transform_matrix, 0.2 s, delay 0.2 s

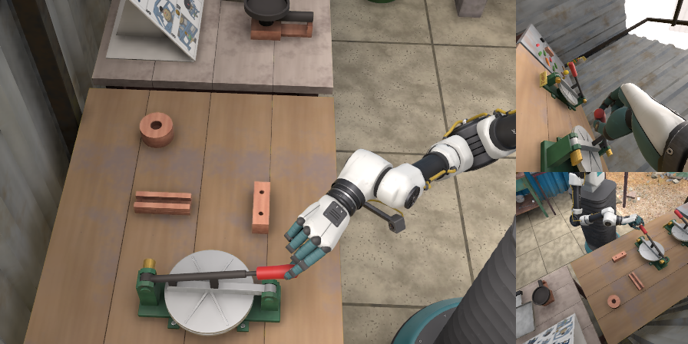R 534 -247 152, 78 8 -62, 50 53 69, 9, tips 15 31 124, 16 66 125, 6 45 63, -10 43 56, -22 41 51. Base. Camera 827 159 1148, -28 -51 -82, -89 46 1
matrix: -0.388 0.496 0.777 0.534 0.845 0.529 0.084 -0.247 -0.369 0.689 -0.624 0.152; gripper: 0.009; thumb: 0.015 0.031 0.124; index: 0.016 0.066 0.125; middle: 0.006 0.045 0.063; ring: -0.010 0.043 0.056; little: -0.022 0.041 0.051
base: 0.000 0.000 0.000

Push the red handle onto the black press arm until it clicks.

matrix: -0.388 0.496 0.777 0.537 0.844 0.529 0.084 -0.250 -0.369 0.689 -0.624 0.151; gripper: 0.000; thumb: 0.022 0.072 0.102; index: 0.023 0.026 0.104; middle: 0.006 0.045 0.064; ring: -0.010 0.042 0.056; little: -0.021 0.041 0.051
